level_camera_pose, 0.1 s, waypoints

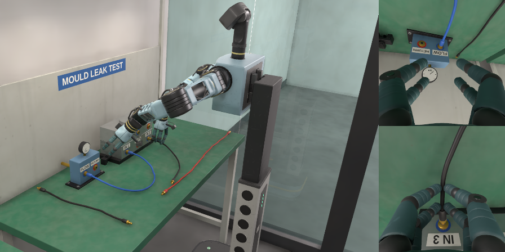R -113 891 1941, -9 100 5, -47 0 -88, 3, tips 19 -8 133, 19 11 133, -19 11 132, -19 -9 133. L -303 741 1506, -64 77 7, -17 -5 -98, 45, tips 18 31 131, 19 -31 131, -19 -31 131, -19 30 131. Base. Camera 948, 2 38 93, 100 -7 0
R472723735491600505453500412003t500500500i500500500m500500500r500500500 L424685626436577507483495402045t500500500i500500500m500500500r500500500 B500500500

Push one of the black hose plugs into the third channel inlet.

R469723737491600504454500411000t500537471i500451454m500452455r500548454 L424685627436577507483495402045t500501500i500499500m500499500 B501500500
